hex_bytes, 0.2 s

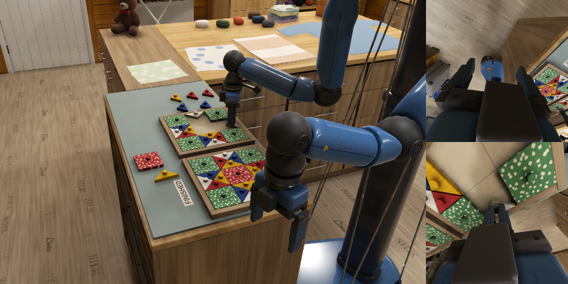R 79 688 1235, 0 100 1, 4 -1 100, 12. L 133 558 555, 0 100 0, -62 0 79, 94. Base. Camera 1610, 1 54 84, 100 -2 0

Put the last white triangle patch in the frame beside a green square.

800800800800800800C01800800800800800800000800800800
